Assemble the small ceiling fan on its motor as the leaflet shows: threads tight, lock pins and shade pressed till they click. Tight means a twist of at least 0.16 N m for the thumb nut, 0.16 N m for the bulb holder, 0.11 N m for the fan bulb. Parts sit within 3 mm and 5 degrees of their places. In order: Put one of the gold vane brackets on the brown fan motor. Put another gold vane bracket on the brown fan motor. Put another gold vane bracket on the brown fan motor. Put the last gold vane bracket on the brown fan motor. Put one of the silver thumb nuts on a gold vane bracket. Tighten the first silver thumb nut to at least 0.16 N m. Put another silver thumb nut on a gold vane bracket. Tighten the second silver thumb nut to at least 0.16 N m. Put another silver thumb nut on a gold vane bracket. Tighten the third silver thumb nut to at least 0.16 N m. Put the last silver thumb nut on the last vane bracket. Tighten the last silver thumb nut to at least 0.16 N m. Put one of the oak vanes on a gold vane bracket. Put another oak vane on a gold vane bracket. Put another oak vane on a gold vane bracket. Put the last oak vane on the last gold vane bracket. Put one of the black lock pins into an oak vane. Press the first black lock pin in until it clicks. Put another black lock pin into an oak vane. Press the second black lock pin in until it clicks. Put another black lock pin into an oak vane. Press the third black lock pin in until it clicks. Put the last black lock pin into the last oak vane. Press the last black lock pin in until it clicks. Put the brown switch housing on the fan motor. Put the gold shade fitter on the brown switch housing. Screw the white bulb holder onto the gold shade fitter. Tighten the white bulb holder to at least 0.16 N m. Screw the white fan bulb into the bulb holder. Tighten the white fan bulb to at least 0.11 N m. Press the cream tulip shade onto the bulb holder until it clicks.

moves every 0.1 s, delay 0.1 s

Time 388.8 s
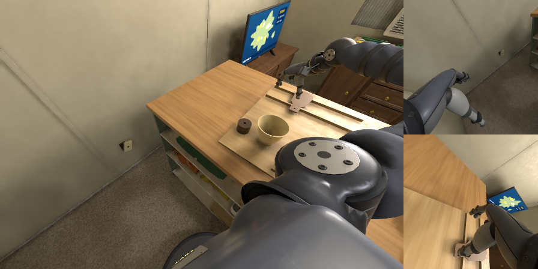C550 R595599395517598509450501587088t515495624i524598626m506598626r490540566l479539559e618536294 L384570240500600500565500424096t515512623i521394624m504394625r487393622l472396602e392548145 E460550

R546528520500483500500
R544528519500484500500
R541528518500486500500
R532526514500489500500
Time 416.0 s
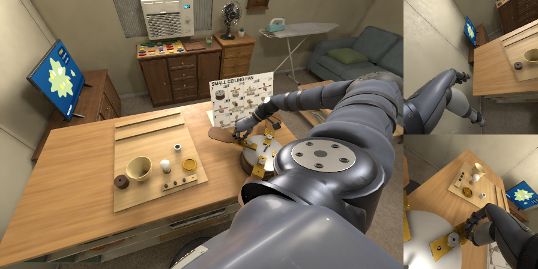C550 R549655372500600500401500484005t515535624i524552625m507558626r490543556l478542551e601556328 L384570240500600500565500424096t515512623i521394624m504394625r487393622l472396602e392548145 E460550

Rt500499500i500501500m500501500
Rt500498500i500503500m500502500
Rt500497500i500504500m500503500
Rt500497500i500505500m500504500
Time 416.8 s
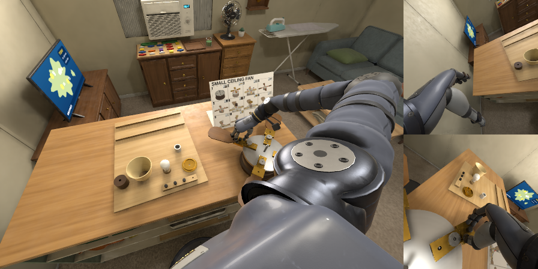C550 R549656372500600500401500484027t515525624i524566625m506568626r490542559l478540554e600556328 L384570240500600500565500424096t515512623i521394624m504394625r487393622l472396602e392548145 E460550

R500500500t500503500m500498500r500500503l500500503
R499492500r500500502l500500502
R496485500t500507499i499498500m500498499r500499503l501499502
R490488499t501512497i499494499m500495498r500499500l501500499
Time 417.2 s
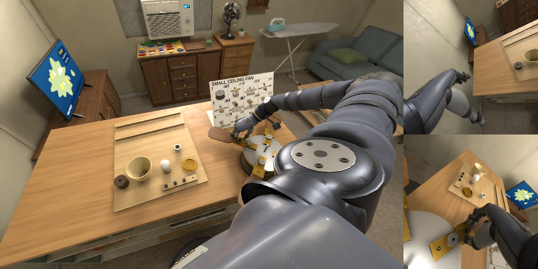C550 R549654372500600500401500484025t515527624i524567625m506567625r490541564l478540558e601556327 L384570240500600500565500424096t515512623i521394624m504394625r487393622l472396602e392548145 E460550

R486496498t500503500i499500500m500498500r500500501l501500501
R489503499t500496501i500502501m500501501r500500501
R496506501t499493502
R500510501
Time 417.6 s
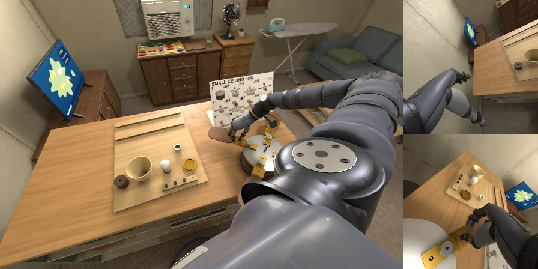C550 R545652372500600500401500484021t515530624i523566625m506565625r490540565l479539559e601555328 L384570240500600500565500424096t515512623i521394624m504394625r487393622l472396602e392548145 E460550

R501513500
R501512500
Rt498497501
R501509501
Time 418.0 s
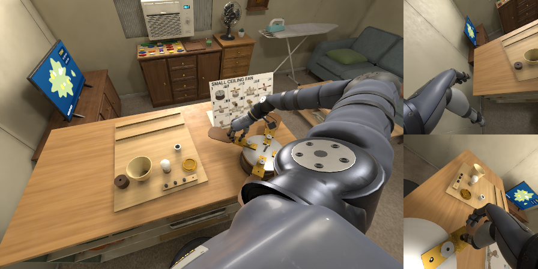C550 R545654372501600500401501484022t516529624i524567626m506566625r490540566l479539559e600556330 L384570240500600500565500424096t515512623i521394624m504394625r487393622l472396602e392548146 E460550

hold
R502507501t497496501
R500494500
R496482497t497493500i500502500m500502500
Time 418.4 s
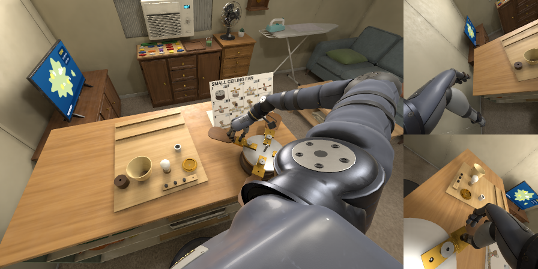C550 R545653372501600500401501484023t515528624i524567626m506566625r490540566l479539559e600556329 L384570240500600500565500424096t515512623i521394624m504394625r487393622l472396602e392547146 E460550

R478486486t500497500
R460500473t501500500
R450511469
R448516473t501502500
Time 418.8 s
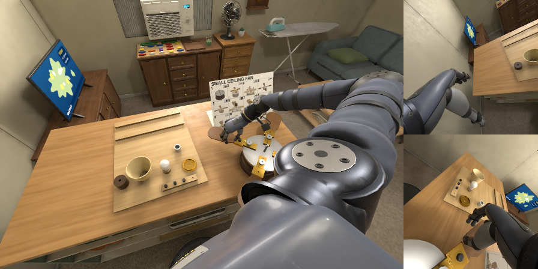C550 R532650364500600500401500484029t514524625i524568626m506568625r490540566l479539559e601555327 L384569240500600500565500424096t515512623i521394624m504394625r487393622l472396602e391548145 E460550

R447520481
R448522487
R450521482e470516522
R452520474e468513521
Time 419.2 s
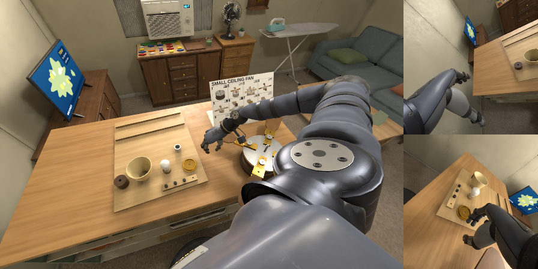C550 R510659355500600499401500484028t515525625i524568626m506568625r490540566l479539559e592562335 L384570240500600500565500424096t515512623i521394624m504394625r487393622l472396602e392548145 E460550

R453519468
R455520464
R461521464
R466521466e475528504
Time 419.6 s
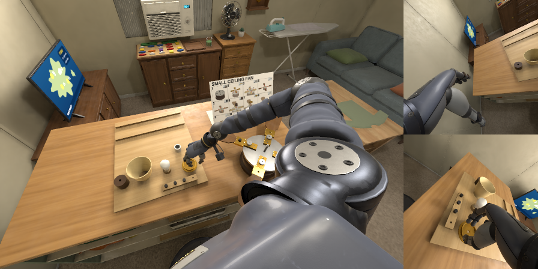C550 R490667341500600500401500483028t515525625i524568626m506568625r490540566l479539559e577568344 L384570240500600500565500424096t515512623i521394624m504394625r487393622l472396602e392548145 E460550

R473521470
R482521477
R490515487501501501500
R496507495
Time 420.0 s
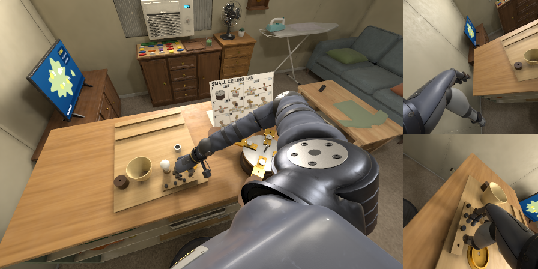C550 R480675329500600499401500483028t515525625i524568626m506568625r490540566l479539559e567580344 L384570240500600500565500424096t515512623i521394624m504394625r487393622l472396602e392548145 E460550

hold
hold
hold
R500511500
R499520499t500506500i500494500m500496500
